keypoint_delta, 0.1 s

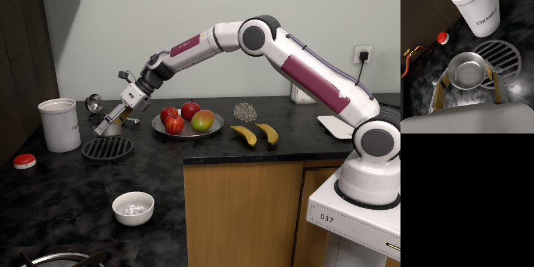R -311 474 1090, -68 71 -16, 15 35 93, 87. Camera 582, 0 41 91, 100 0 0

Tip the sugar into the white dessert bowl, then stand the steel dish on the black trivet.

R493524521498517532474463524
